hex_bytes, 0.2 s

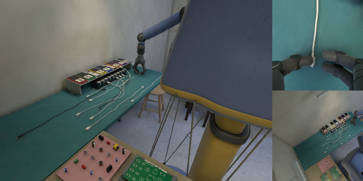R 66 615 1456, 0 100 0, -79 0 61, 18, tips 0 -21 158, 15 19 160, -15 20 160. Base. Camera 629, 3 49 87, 100 -5 0

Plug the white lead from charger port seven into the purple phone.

80B7EE8227F47FE80EF338008277FF8007DF8018007DF801800800800
